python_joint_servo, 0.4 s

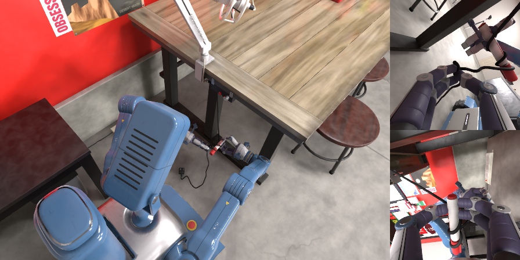R joints 114 -9 62 93 -94 58, 606 85 392, -17 99 2, -15 -1 -99, 11, tips 0 -17 131, 12 11 130, -12 10 130. L joints 133 27 107 75 -60 -5, 557 131 317, 33 -91 -26, -41 -39 82, 0, tips 0 8 145, 12 -5 147, -12 0 146. Torso joints 15. Camera -26 -311 1491, 43 40 -81, 71 -70 3
right.servo_j([1.981, -0.161, 1.088, 1.618, -1.636, 1.018])
right.gripper.move(0.011)
right.move_thumb(0.000, -0.017, 0.131)
right.move_index(0.012, 0.011, 0.130)
right.move_middle(-0.012, 0.010, 0.130)
left.servo_j([2.330, 0.476, 1.865, 1.313, -1.049, -0.091])
left.gripper.move(0.000)
left.move_thumb(0.000, 0.008, 0.145)
left.move_index(0.012, -0.005, 0.147)
left.move_middle(-0.012, 0.000, 0.146)
torso.move(0.015)

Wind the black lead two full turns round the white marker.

right.servo_j([1.983, -0.166, 1.104, 1.645, -1.632, 1.028])
right.gripper.move(0.000)
right.move_thumb(0.000, 0.007, 0.113)
right.move_index(0.012, -0.007, 0.119)
right.move_middle(-0.012, -0.007, 0.120)
left.servo_j([2.306, 0.465, 1.903, 1.416, -1.074, -0.206])
left.gripper.move(0.001)
left.move_thumb(0.000, -0.030, 0.117)
left.move_index(0.012, 0.027, 0.126)
left.move_middle(-0.012, 0.028, 0.125)
